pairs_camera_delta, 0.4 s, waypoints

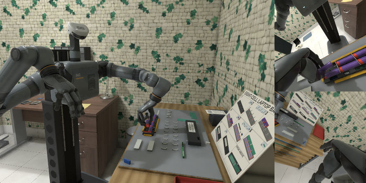R -258 68 693, -2 98 21, 89 11 -44, 96, tips 17 -13 122, 29 106 123, 6 107 125, -18 107 121. L 54 169 1007, 15 97 21, 99 -14 -5, 12, tips 16 -32 123, 25 -60 125, 6 -61 124, -14 -43 57. Base. Camera 461, 2 -98 -22

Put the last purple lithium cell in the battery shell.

R: position x=+0 y=+0 z=+0 thumb thumb_x=+0 thumb_y=+0 thumb_z=+0 index index_x=+0 index_y=+0 index_z=+0 middle middle_x=+0 middle_y=+0 middle_z=+0 ring ring_x=+0 ring_y=+0 ring_z=+0 | L: position x=-7 y=+12 z=+11 rotation rx=+0.2 ry=+9.9 rz=+1.8 grip=-12 thumb thumb_x=+3 thumb_y=-19 thumb_z=-7 index index_x=-1 index_y=+13 index_z=-5 middle middle_x=+0 middle_y=+9 middle_z=-3 ring ring_x=+0 ring_y=+0 ring_z=+0
